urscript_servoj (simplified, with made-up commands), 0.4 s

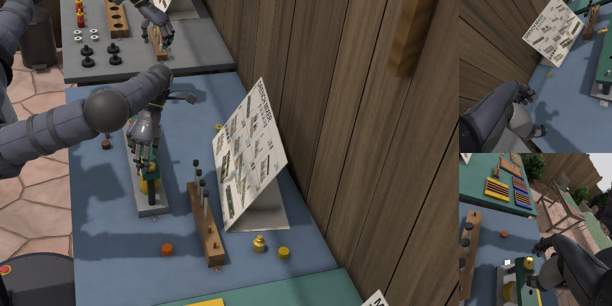R joints 118 18 -120 91 -57 108 8, 465 -150 203, 0 0 -100, -61 -80 0, 46, tips 15 17 124, 24 77 125, 6 77 125, -10 40 66, -21 39 60. L joints 123 64 -120 77 123 -62 -35, 587 405 252, 0 0 -100, -77 64 0, 58, tips 15 -10 124, 21 -83 126, 4 -83 126, -13 -83 122, -27 -85 109. Torso joints 667. Base. Camera 315 -1221 1129, 26 72 -64, 96 -29 5
right: servoj([2.0593, 0.3105, -2.0908, 1.5828, -0.9926, 1.8823, 0.1472])
right: rq_move(134)
right: set_thumb([0.015, 0.017, 0.124])
right: set_index([0.024, 0.077, 0.125])
right: set_middle([0.006, 0.077, 0.125])
right: set_ring([-0.010, 0.040, 0.066])
right: set_little([-0.021, 0.039, 0.060])
left: servoj([2.1419, 1.1218, -2.0894, 1.3402, 2.1541, -1.0842, -0.6084])
left: rq_move(101)
left: set_thumb([0.015, -0.010, 0.124])
left: set_index([0.021, -0.083, 0.126])
left: set_middle([0.004, -0.083, 0.126])
left: set_ring([-0.013, -0.083, 0.122])
left: set_little([-0.027, -0.085, 0.109])
set_torso([0.667])
set_base([0.000, 0.000, 0.0000])

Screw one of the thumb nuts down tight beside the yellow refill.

right: servoj([2.0933, 0.3108, -2.1302, 1.5988, -0.9705, 1.8595, 0.1293])
right: rq_move(132)
right: set_thumb([0.015, 0.016, 0.124])
right: set_index([0.023, 0.078, 0.125])
right: set_little([-0.021, 0.039, 0.059])
left: rq_move(100)
left: set_middle([0.004, -0.084, 0.126])
left: set_ring([-0.013, -0.084, 0.122])
left: set_little([-0.027, -0.086, 0.109])
set_base([0.000, 0.000, 0.0005])
